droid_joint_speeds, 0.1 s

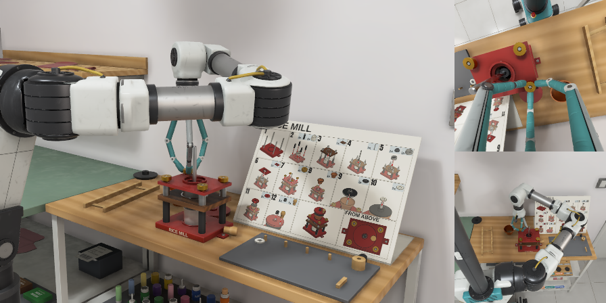R joints 94 49 -79 105 -87 104 -165, 471 -180 139, -3 -4 -100, 75 66 -5, 20, tips 0 -16 199, 13 9 199, -14 9 198. Torso joints 326. Base. Camera -531 -906 471, 83 50 -22, 52 -85 2

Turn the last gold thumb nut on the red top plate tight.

[0.00, 0.00, -0.02, -0.01, 0.01, 0.00, 2.06, 0.97, 0.000, 0.000, 0.000, 0.000, 0.000, 0.000, 0.014, -0.011, -0.008, 0.002, 0.000, 0.000, 0.00]
